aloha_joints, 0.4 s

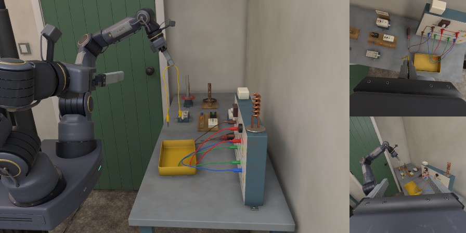R joints -7 -17 -28 109 56 87 86, 328 -203 486, 32 94 -13, 94 -33 -12, 110. L joints 95 35 119 89 121 -87 16, 425 429 384, 44 2 -90, 10 -99 3, 2. Torso joints 542. Base. Camera 586 -862 625, -11 93 -36, 99 10 -5
[1.662, 0.617, 2.073, 1.549, 2.112, -1.513, 0.286, 0.02, -0.119, -0.293, -0.488, 1.908, 0.979, 1.516, 1.506, 1.00, 0.542, 0.000, 0.000, 0.000]

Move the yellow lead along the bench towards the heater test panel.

[1.533, 0.643, 2.091, 1.614, 2.175, -1.519, 0.177, 0.00, -0.119, -0.293, -0.489, 1.908, 0.979, 1.516, 1.506, 1.00, 0.542, 0.000, 0.000, 0.000]
